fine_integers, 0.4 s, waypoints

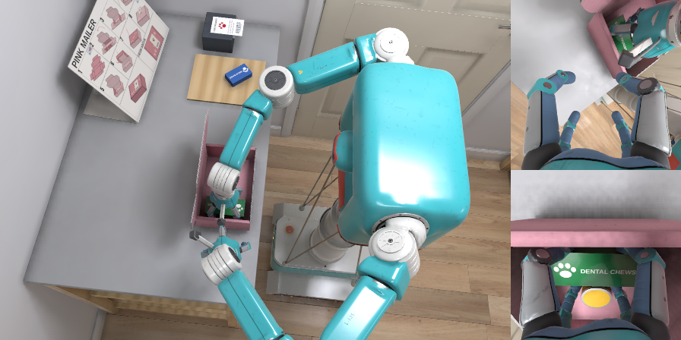R 442 93 874, -1 0 -100, 73 -69 0, 76, tips 0 -48 123, 46 0 123, 0 41 123, -39 0 122. L 415 252 989, 1 -40 -92, 29 -88 39, 77, tips 0 45 124, 46 0 124, 0 -45 123, -46 0 123. Base. Camera 365 531 2115, 0 -42 -91, -99 -10 5
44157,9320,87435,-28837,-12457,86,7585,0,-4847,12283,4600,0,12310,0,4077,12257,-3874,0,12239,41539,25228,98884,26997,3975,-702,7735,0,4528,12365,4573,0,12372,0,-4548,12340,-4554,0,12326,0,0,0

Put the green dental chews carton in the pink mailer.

44235,9262,87195,-28835,-12444,42,8222,0,-5206,12301,4958,0,12331,0,4421,12287,-4211,0,12272,41554,25213,98883,26998,3977,-702,7783,0,4553,12366,4609,0,12373,0,-4584,12341,-4590,0,12327,1,0,2
